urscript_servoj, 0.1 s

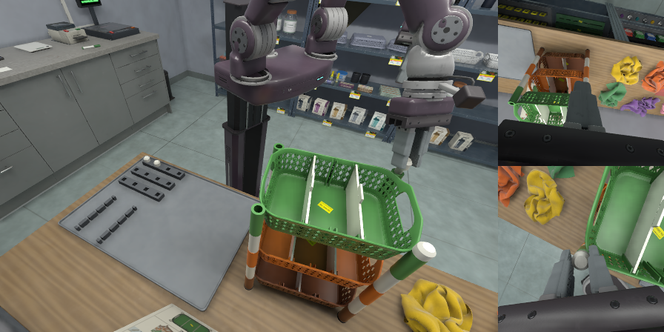R joints -4 30 3 102 -24 30 -126, 540 -199 398, 31 -18 -94, -51 -86 0, 23. L joints -19 2 22 100 23 44 -64, 416 -2 480, 13 -34 -93, 93 37 -1, 0. Torso joints 919. Base. Camera 567 -671 680, -52 51 -68, 67 74 5
servoj([-0.0734, 0.5268, 0.0436, 1.7856, -0.4157, 0.5182, -2.1944]) # right
rq_move(192) # right
servoj([-0.3377, 0.0336, 0.3883, 1.7456, 0.4095, 0.7712, -1.1250]) # left
rq_move(255) # left
set_torso([0.919])
set_base([0.000, 0.000, 0.0000])

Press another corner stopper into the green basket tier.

servoj([-0.0728, 0.5335, 0.0514, 1.7866, -0.4273, 0.5030, -2.1824]) # right
rq_move(251) # right
set_base([0.000, 0.000, 0.0004])
